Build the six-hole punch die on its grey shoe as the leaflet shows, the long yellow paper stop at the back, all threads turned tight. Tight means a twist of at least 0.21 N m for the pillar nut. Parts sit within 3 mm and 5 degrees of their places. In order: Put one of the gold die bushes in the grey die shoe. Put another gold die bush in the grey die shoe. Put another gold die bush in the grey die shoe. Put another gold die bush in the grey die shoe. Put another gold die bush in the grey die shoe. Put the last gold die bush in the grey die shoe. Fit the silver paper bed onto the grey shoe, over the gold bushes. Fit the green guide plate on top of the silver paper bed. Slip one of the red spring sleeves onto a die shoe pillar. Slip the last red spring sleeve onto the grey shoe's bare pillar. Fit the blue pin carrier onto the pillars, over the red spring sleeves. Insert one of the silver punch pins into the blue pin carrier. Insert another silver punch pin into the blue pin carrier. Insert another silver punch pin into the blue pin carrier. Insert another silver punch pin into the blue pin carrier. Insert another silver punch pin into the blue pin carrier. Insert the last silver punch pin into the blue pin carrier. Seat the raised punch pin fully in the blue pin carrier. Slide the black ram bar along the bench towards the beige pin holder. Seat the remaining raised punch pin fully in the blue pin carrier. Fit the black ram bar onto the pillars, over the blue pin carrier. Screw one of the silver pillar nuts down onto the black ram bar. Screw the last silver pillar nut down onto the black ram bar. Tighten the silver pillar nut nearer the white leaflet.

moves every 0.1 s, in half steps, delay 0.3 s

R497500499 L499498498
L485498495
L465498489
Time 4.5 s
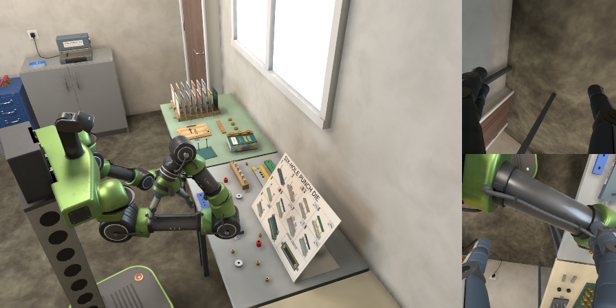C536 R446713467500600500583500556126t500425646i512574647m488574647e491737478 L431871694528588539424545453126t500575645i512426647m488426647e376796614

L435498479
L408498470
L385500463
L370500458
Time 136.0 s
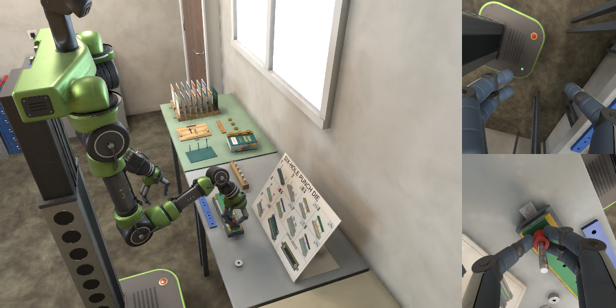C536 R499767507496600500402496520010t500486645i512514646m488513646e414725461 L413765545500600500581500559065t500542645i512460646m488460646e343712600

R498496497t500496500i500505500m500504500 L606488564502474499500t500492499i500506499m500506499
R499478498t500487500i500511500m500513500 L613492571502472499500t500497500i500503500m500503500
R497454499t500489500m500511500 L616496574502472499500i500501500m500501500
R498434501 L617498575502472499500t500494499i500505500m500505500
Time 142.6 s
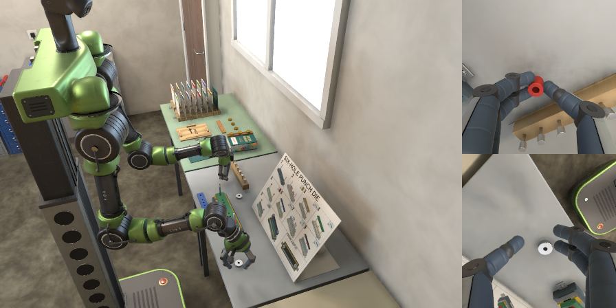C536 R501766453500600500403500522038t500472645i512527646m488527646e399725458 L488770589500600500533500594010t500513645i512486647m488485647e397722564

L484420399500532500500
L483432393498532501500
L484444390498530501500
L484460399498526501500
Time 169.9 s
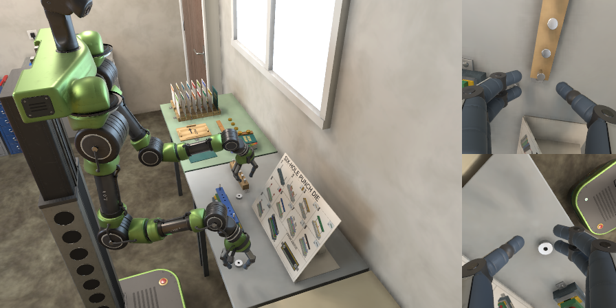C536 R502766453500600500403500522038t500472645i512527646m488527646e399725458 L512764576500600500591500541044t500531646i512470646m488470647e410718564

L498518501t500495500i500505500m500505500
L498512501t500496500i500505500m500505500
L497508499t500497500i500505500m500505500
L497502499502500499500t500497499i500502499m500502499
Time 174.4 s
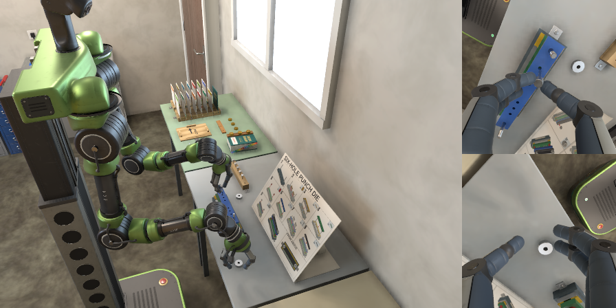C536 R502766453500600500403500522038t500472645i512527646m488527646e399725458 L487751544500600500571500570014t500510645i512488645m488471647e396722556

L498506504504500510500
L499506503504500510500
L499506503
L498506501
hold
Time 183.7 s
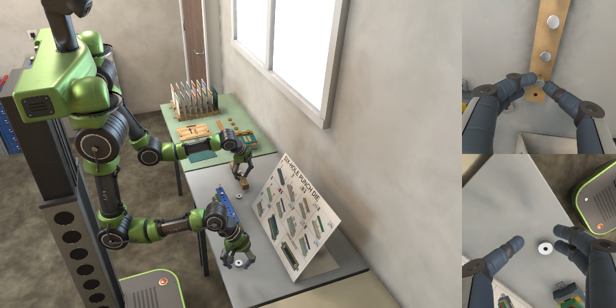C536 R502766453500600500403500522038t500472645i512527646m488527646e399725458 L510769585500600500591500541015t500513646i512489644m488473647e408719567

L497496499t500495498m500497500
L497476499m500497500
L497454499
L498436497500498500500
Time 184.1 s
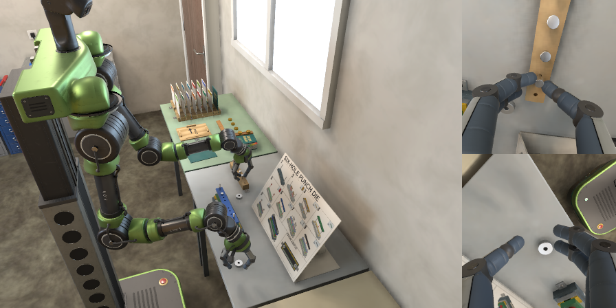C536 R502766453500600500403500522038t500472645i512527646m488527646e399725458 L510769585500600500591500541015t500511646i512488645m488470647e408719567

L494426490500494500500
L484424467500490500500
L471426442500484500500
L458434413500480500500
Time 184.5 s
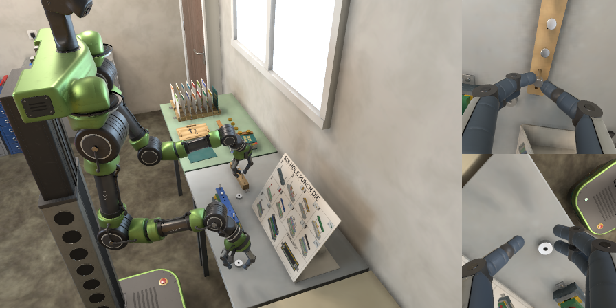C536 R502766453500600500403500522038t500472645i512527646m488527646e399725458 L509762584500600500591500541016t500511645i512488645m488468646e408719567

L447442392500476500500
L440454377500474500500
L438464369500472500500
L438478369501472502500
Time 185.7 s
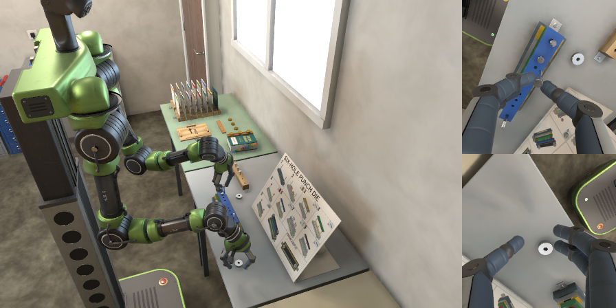C536 R502766453500600500403500522038t500472645i512527646m488527646e399725458 L489748541500600501572499569016t500511645i512488645m488468646e399722554

L498500501
hold
hold
L499500503499500506500
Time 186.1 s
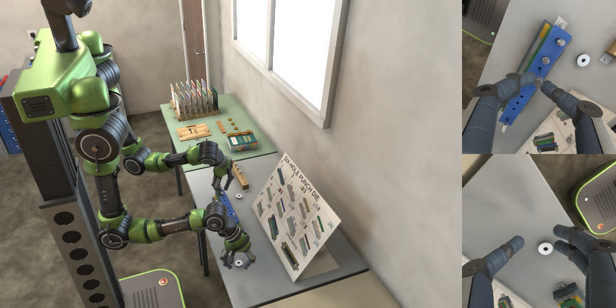C536 R502766453500600500403500522038t500472645i512527646m488527646e399725458 L488751539500600500572500570016t500511645i512488645m488468646e398722554

L500500504497500511500
L500502504497500511500
L498504504
L497506502
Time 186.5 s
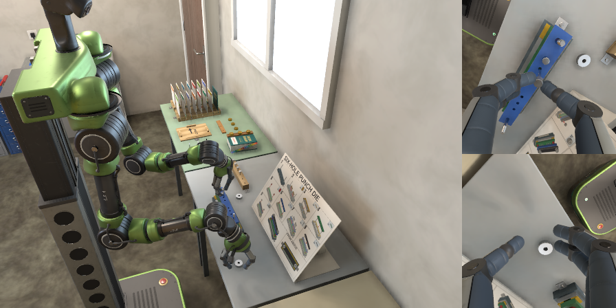C536 R502766453500600500403500522038t500472645i512527646m488527646e399725458 L488751540498600500572501570016t500511645i512488645m488468646e398722554

L497506502
L498504501
L498504501
L498506501
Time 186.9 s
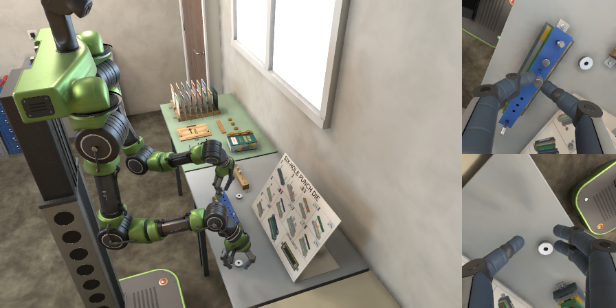C536 R502766453500600500403500522038t500472645i512527646m488527646e399725458 L489752540494600499571505570016t500511645i512488645m488468646e401721554

L498508501
hold
hold
hold
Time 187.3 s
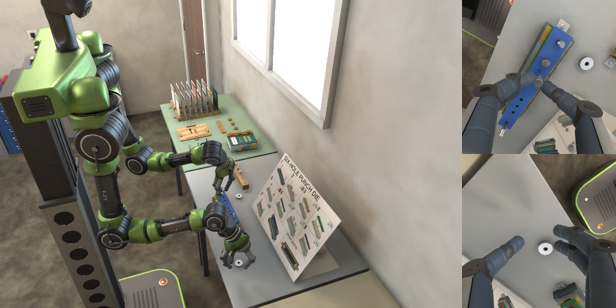C536 R502766453500600500403500522038t500472645i512527646m488527646e399725458 L489753540494600499571505570016t500511645i512488645m488468646e400721554

hold
L498504501
L498512501
L498520501
L497526499
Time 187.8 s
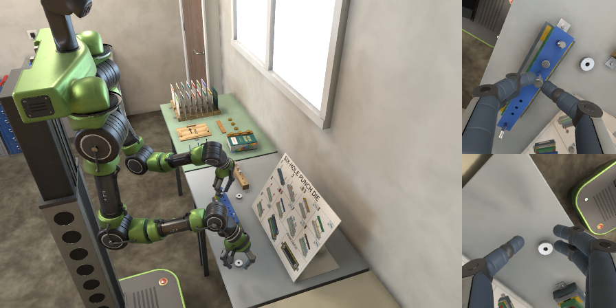C536 R502766453500600500403500522038t500472645i512527646m488527646e399725458 L489753540494600499571505570016t500511645i512488645m488468646e400721554

L496526500
L496524500
L498520501
L498514501
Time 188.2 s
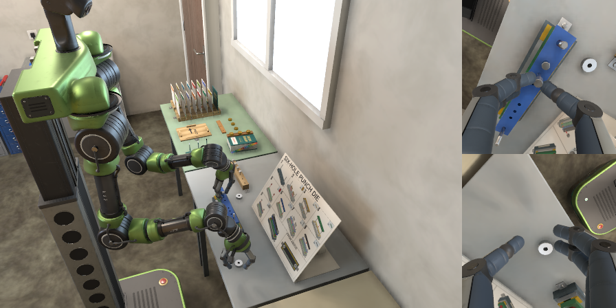C536 R502766453500600500403500522038t500472645i512527646m488527646e399725458 L489757540494600499571505570016t500511645i512488645m488468646e399721554

L498508501
hold
hold
L498498501
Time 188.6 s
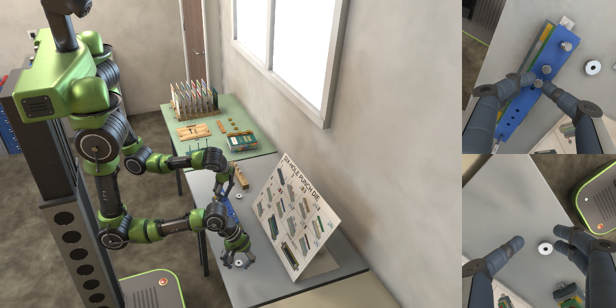C536 R502766453500600500403500522038t500472645i512527646m488527646e399725458 L489760540494600499571505570015t500510645i512488645m488468646e399722554

L498494501
L497496499502500499500
L496498498503500498500
hold
L499500498504500502500
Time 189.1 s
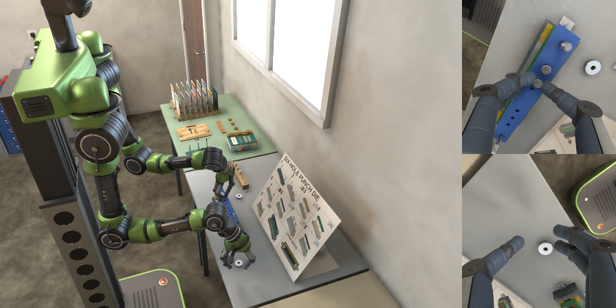C536 R502766453500600500403500522038t500472645i512527646m488527646e399725458 L489760540494600499571505570015t500510645i512487645m488468646e399722554

L500500500500500504500
L501500502499500506500
L500498504495500503500
L499498506491500501500
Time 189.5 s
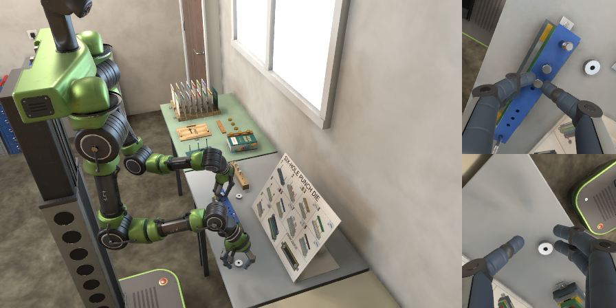C536 R502766453500600500403500522038t500472645i512527646m488527646e399725458 L489760540494600501571504570015t500510645i512487645m488468646e399721554

L496498505492500495500
L493498504495500492500
L493498500501500490500
L493498497506500491500
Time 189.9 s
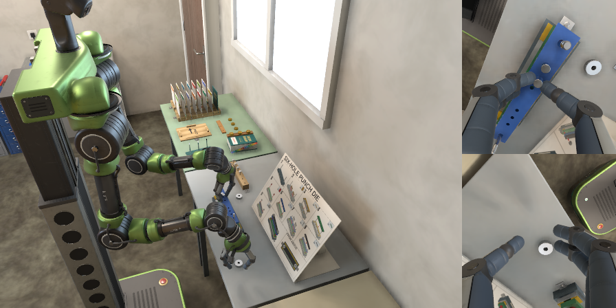C536 R502766453500600500403500522038t500472645i512527646m488527646e399725458 L489760540492600498571507570015t500510645i512487645m488468646e400721554

L497500495510500496500
L500500496511500503500
L502500496508500509500
L502500499503500512500
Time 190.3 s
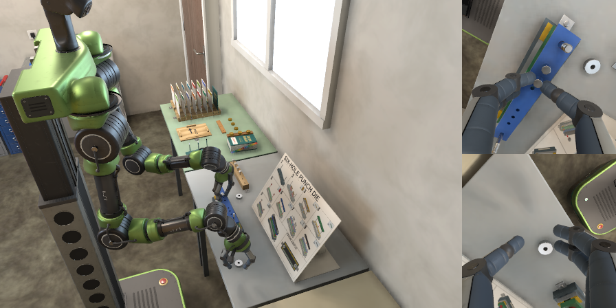C536 R502766453500600500403500522038t500472645i512527646m488527646e399725458 L488760540497600499572503570015t500510645i512487645m488468646e397722555

L502500503496500512500
L501498506489500509500
L498498508487500501500
L494498506486500492500
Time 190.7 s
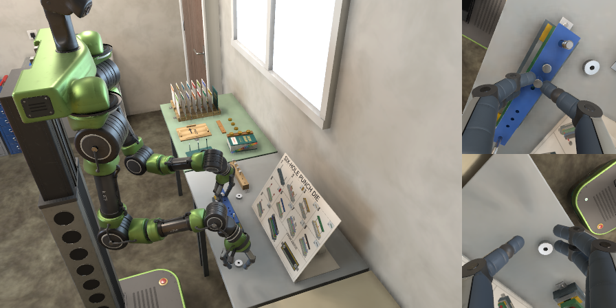C536 R502766453500600500403500522038t500472645i512527646m488527646e399725458 L489760540493600502571503570015t500510645i512487645m488468646e399721554

L490498504493498485500
L490498499501498483500
L492498495509500488500
L496500493515500493500
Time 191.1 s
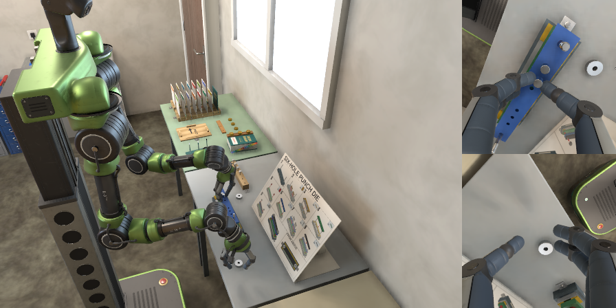C536 R502766453500600500403500522038t500472645i512527646m488527646e399725458 L489760540492600496571508569015t500510645i512487645m488468646e400721555

L501502497509500504500
L503502501501500509500
L502502503496500509500
hold
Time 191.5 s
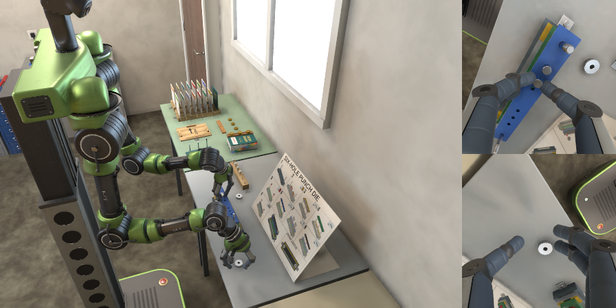C536 R501766453500600500403500522038t500472645i512527646m488527646e399725458 L488760540499600500571501570015t500510645i512487646m488468646e396722555

hold
hold
L498496501
L498494501
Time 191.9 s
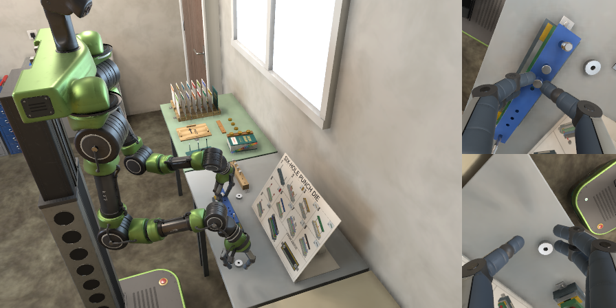C536 R502766453500600500403500522038t500472645i512527646m488527646e399725458 L489760540494600499571504570015t500510645i512487646m488468646e399722554

L500496500501500502500
L500498500502500503500
L500500500499500503500
L497500502497500502500
L496498505493500497500
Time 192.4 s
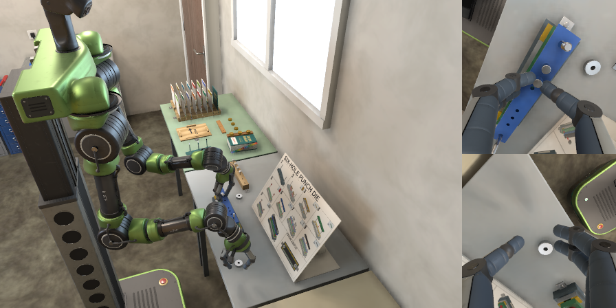C536 R502766453500600500403500522038t500472645i512527646m488527646e399725458 L489760540494600499571505570015t500510645i512487646m488468646e399722554

L493498504494500494500
L494498501497500492500
L494498499504500491500
L495498496508500495500
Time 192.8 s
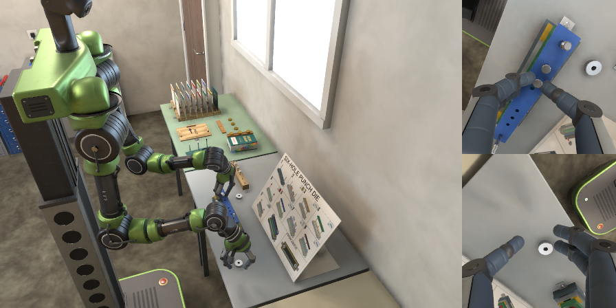C536 R502766453500600500403500522038t500472645i512527646m488527646e399725458 L489760540493600498571506570015t500510645i512487646m488468646e400721554

L497500495512500500500
L500500496509500506500
L503500498505500511500
L504500502498500513500
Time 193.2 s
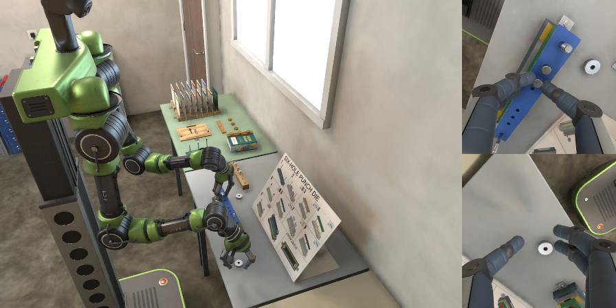C536 R502766453500600500403500522038t500472645i512527646m488527646e399725458 L488760540497600499571503570015t500510645i512487646m488468646e397722555

L503498505492500510500
L500500507486500504500
L495498508485500495500
L492498505490500487500
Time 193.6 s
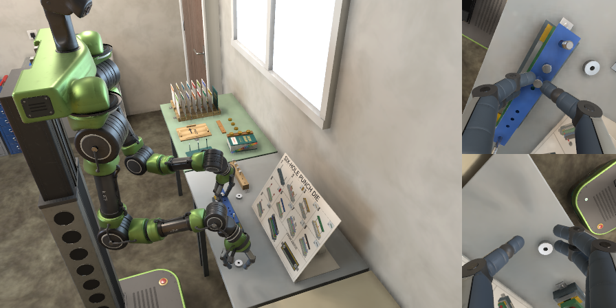C536 R502766453500600500403500522038t500472645i512527646m488527646e399725458 L489760540492600502571504570015t500510645i512487646m488468646e400721553

L489498502497500483500
L491500496507500484500
L494498494514500489500
L497500492519500500500
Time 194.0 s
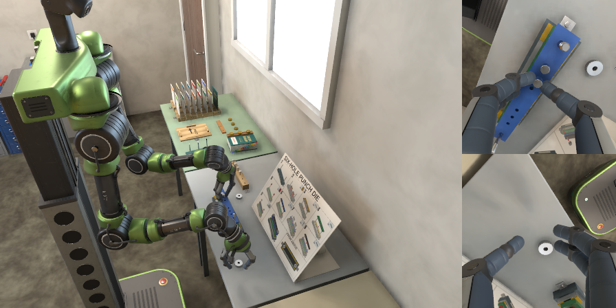C536 R502766453500600500403500522038t500472645i512527646m488527646e399725458 L489760541493600496571508570015t500510645i512487646m488468646e399722555

L503500493516498511500
L505500497509498518500
L506500501498500520500
L500500504491500508500
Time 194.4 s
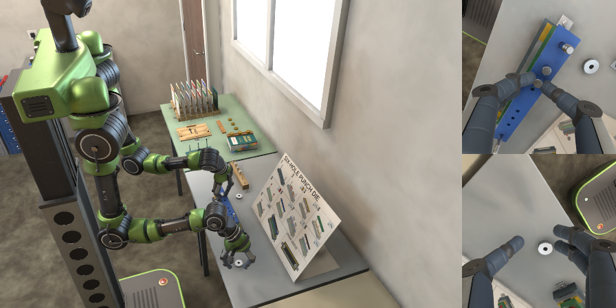C536 R502766453500600500403500522038t500472645i512527646m488527646e399725458 L488760540499600501572500570015t500510645i512487646m488468646e396722555

L496500505488500496500
L493500504492500491500
hold
hold
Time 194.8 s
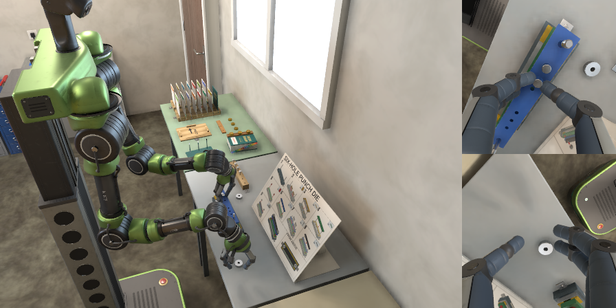C536 R502766453500600500403500522038t500472645i512527646m488527646e399725458 L489760540490599502571506570015t500510645i512487646m488468646e401721554

L498498501
hold
hold
hold
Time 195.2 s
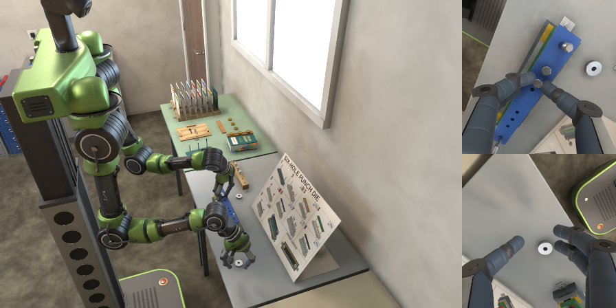C536 R501766453500600500403500522038t500472645i512527646m488527646e399725458 L488761540494600499571505570015t500510645i512487646m488468646e399722554

L498500501t500501500i500503499
Lt500501500i500501500
L498502501i500499500m500499500
L498498501t500501500i500497500m500497500
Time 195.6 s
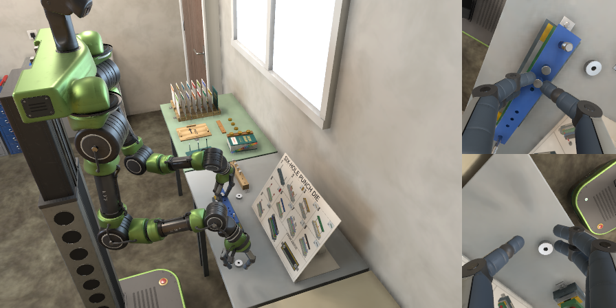C536 R502766453500600500403500522038t500472645i512527646m488527646e399725458 L488760540494600499571505570015t500510645i512487646m488468646e399722554

L498482501t500503500i500496500m500496500
L498464504t500504500i500495500m500495500
L503452517499504498500t500516500i500489501m500492500
L509452534499508498500m500496500
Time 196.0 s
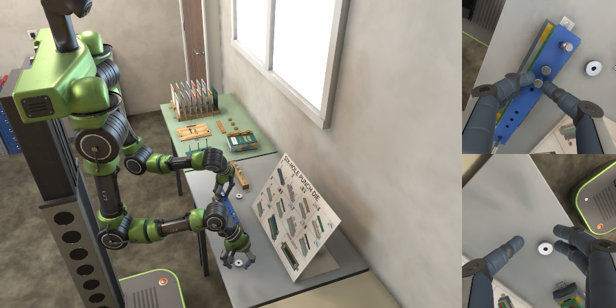C536 R502766453500600500403500522038t500472645i512527646m488527646e399725458 L488761540494600499571505570019t500512645i512486646m488466646e399722554

L520458566501512497500i500492501m500499500
L528464591501516497500i500496500m500504500
L536472614500520496500m500506500
L540482628500522496500m500507500
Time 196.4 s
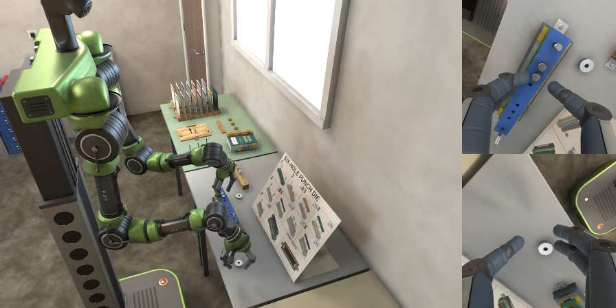C536 R502766453500600500403500522038t500472645i512527646m488527646e399725458 L489755542494600499572505569037t500523646i512477646m488460647e400721555

L542492636500524496500m500508500
L543504638500524496500m500508500
L542516636501522494500
L541530630501522494500
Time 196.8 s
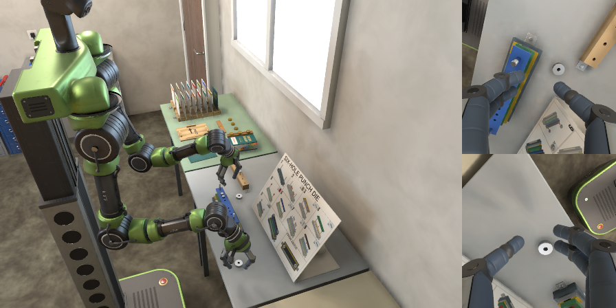C536 R502766453500600500403500522038t500472645i512527646m488527646e399725458 L496750561496600499580504560041t500528645i512474646m488466647e403721560

L535546613501520494500
L528558594501518494500
L517562562500514496500
L509556537501512497500
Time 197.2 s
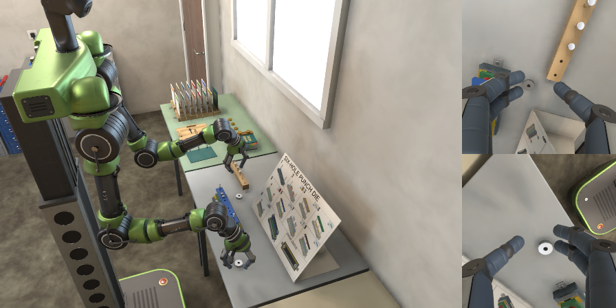C536 R502766453500600500403500522038t500472645i512527646m488527646e399725458 L502752580497600500586502550038t500528645i512474646m488472647e406720565

L502538515501508497500
hold
hold
hold
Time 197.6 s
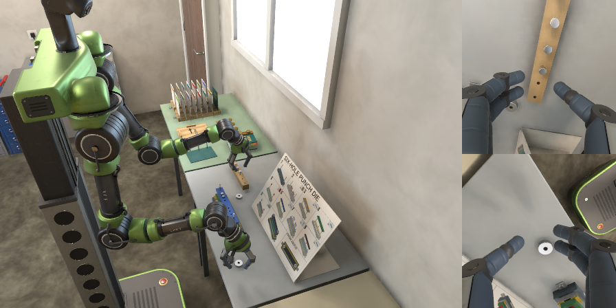C536 R502766453500600500403500522038t500472645i512527646m488527646e399725458 L507761592499600500591501542038t500528645i512474646m488473647e407719569

hold
L500508500t500496500i500504500m500504500
L500518500t500495500i500505500m500505500
L499522498t500495500m500505500
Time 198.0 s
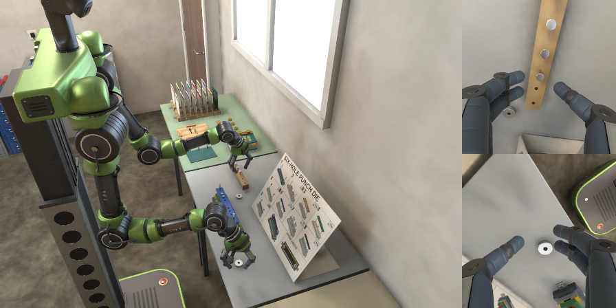C536 R502766453500600500403500522038t500472645i512527646m488527646e399725458 L507764593500600500591500540038t500528645i512473646m488473647e406719569

L497522499t500495500i500505500m500505500
L497518499t500498500i500501500m500501500
L497514499t500496499i500503499m500503499
Lt500499500i500501500m500501500
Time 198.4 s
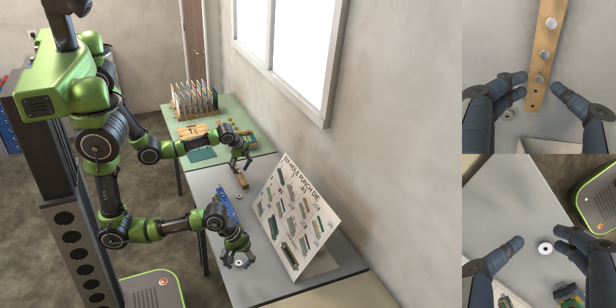C536 R502766453500600500403500522038t500472645i512527646m488527646e399725458 L507767593500600500591500540029t500523645i512478646m488477647e406719569

Lt500496499i500503499m500503499
Lt500499500i500500501m500500501
Lt500496499i500502500m500502500
Lt500500501i500500501m500500501
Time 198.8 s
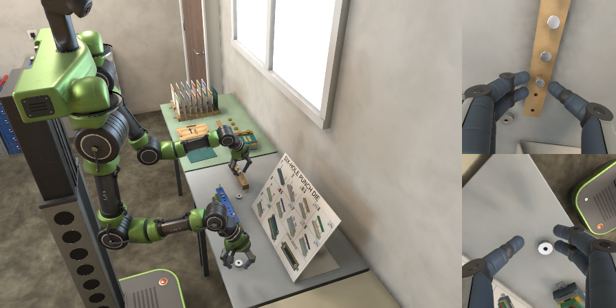C536 R502766453500600500403500522038t500472645i512527646m488527646e399725458 L507769593500600500591500540023t500520645i512480646m488480646e406719569

Lt500501501
Lt500498501i500504499m500498500
Lt500498501
hold
Lt500498501i500504499m500498500
Lt500497500m500498500
Li500503499m500498500
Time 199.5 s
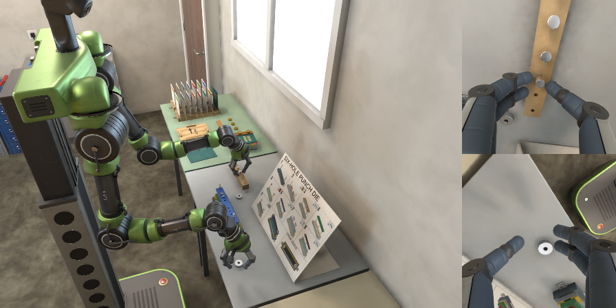C536 R502766453500600500403500522038t500472645i512527646m488527646e399725458 L507769593500600500591500540018t500517646i512485646m488479647e406719569

Lt500496499i500503499m500498500
Lt500496499i500503499m500498500
Li500503499m500498500
Lt500497499m500498500
Lt500497499i500503499m500498500
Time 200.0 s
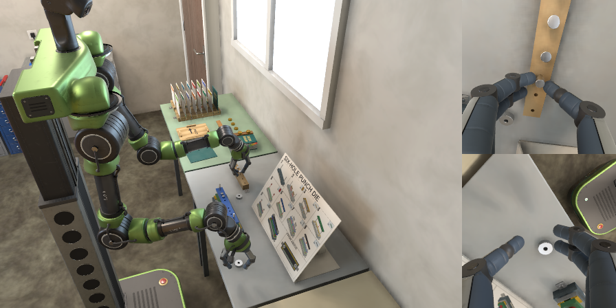C536 R502766453500600500403500522038t500472645i512527646m488527646e399725458 L507769593500600500591500540014t500514646i512488645m488477647e406719569

Lm500497500
hold
Lt500497500m500497500
L498496501
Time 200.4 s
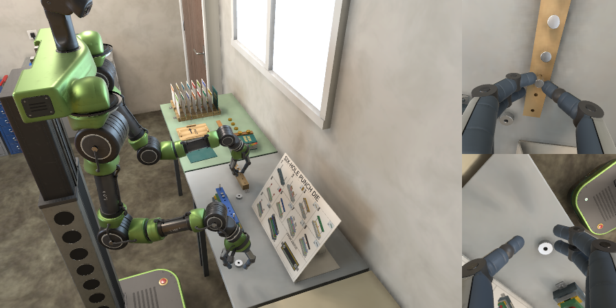C536 R502766453500600500403500522038t500472645i512527646m488527646e399725458 L507769593500600500591500540013t500512646i512488645m488475647e406719569

L498478501
L497456499
L498438497500498500500
L495430489500496500500
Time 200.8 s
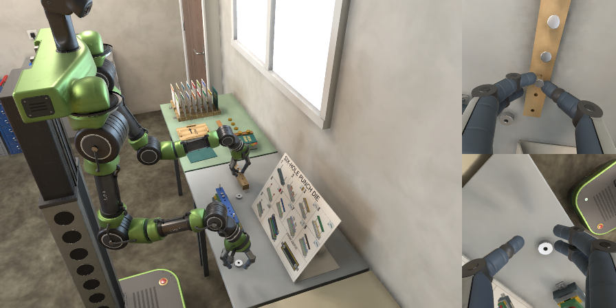C536 R502766453500600500403500522038t500472645i512527646m488527646e399725458 L507769593500600500591500540014t500511646i512488645m488472647e406719569

L490428469500492500500
L481430443500488500500
L472438414500484500500
L466446389500480500500
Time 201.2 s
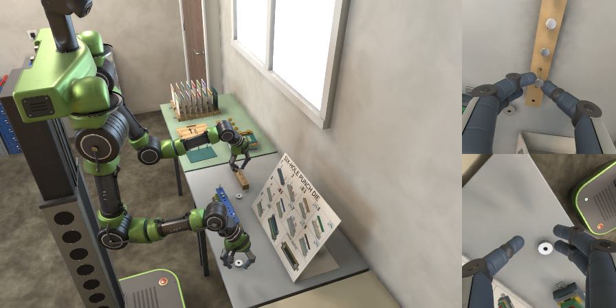C536 R502766453500600500403500522038t500472645i512527646m488527646e399725458 L507760592500600500591500542014t500511646i512488645m488472647e407719568

L461454373500478500500
L459462365500476500500
L458472361498476501500
L458480361498476501500
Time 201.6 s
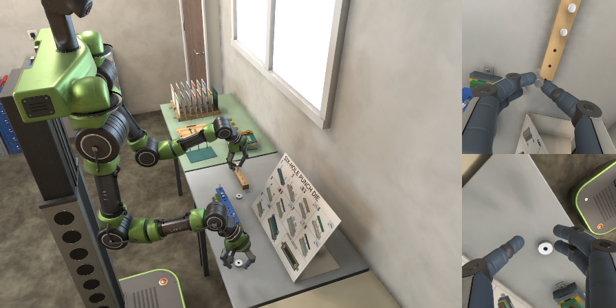C536 R502766453500600500403500522038t500472645i512527646m488527646e399725458 L503751581500600500588500548014t500511646i512488645m488471647e405720565

L458488361498478501500
L460496367501478502500
L463508384500482500500
L471518407500484500500
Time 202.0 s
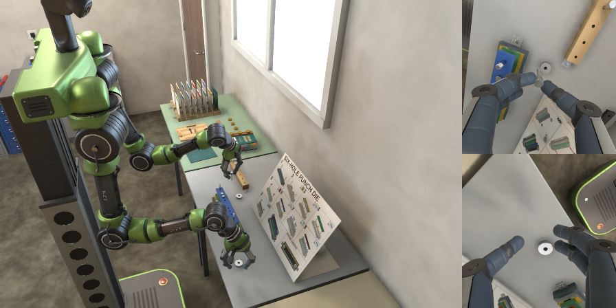C536 R502766453500600500403500522038t500472645i512527646m488527646e399725458 L497746559501600500580499559014t500511646i512488645m488471647e402721559

L479528440
L487530468498494501500
L494524487498496501500
hold
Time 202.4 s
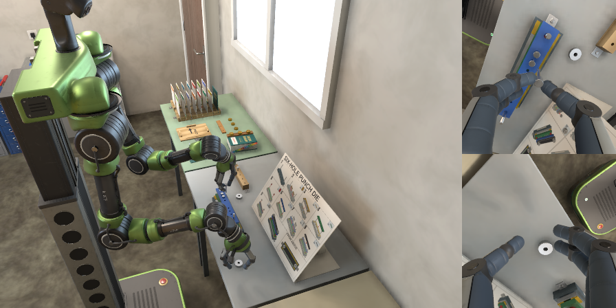C536 R502766453500600500403500522038t500472645i512527646m488527646e399725458 L491747539500600501573499568014t500511646i512488645m488471647e401721553

hold
hold
hold
L497502502501500497500
